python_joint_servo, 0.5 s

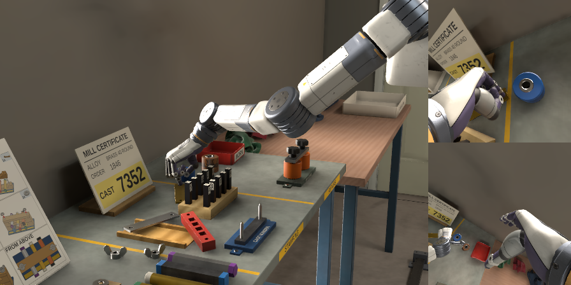R joints 119 11 -89 70 -97 87 -121, 624 8 1422, 0 0 -100, 100 0 0, 96, tips 15 -12 123, 21 106 124, 4 106 125, -13 107 122, -28 104 102. L joints 45 13 -57 56 8 -66 75, 680 159 864, 0 0 -100, -87 -49 0, 0, tips 21 -44 80, 18 -46 124, 6 -44 74, -10 -40 66, -22 -38 60. Torso joints 859. Camera -110 1696 1460, 39 -88 -27, -91 -40 0
right.servo_j([2.078, 0.194, -1.550, 1.226, -1.698, 1.520, -2.108])
right.gripper.move(0.096)
right.move_thumb(0.015, -0.012, 0.123)
right.move_index(0.021, 0.106, 0.124)
right.move_middle(0.004, 0.106, 0.125)
right.move_ring(-0.013, 0.107, 0.122)
right.move_little(-0.028, 0.104, 0.102)
left.servo_j([0.789, 0.225, -1.002, 0.971, 0.134, -1.146, 1.302])
left.gripper.move(0.000)
left.move_thumb(0.021, -0.044, 0.080)
left.move_index(0.018, -0.046, 0.124)
left.move_middle(0.006, -0.044, 0.074)
left.move_ring(-0.010, -0.040, 0.066)
left.move_little(-0.022, -0.038, 0.060)
torso.move(0.859)

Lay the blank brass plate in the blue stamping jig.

right.servo_j([2.079, 0.195, -1.549, 1.228, -1.697, 1.520, -2.107])
left.servo_j([0.819, 0.255, -1.018, 1.049, 0.172, -1.217, 1.299])
left.move_index(0.016, -0.052, 0.126)
left.move_little(-0.022, -0.039, 0.060)
